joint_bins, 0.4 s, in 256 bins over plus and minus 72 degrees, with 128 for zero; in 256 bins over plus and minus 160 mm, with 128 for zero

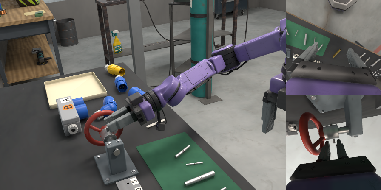R joints 32 59 147 90 -164 -41 73, 702 -462 125, 94 -23 -26, 24 97 0, 24. L joints 138 -7 44 73 0 -85 71, 512 -38 210, 0 0 -100, 0 100 0, 94. Torso joints 668. Camera 1017 204 573, -49 -75 -45, -81 58 -8

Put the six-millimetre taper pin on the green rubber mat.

128 127 128 127 128 128 126 65 128 128 128 128 128 128 128 255 128
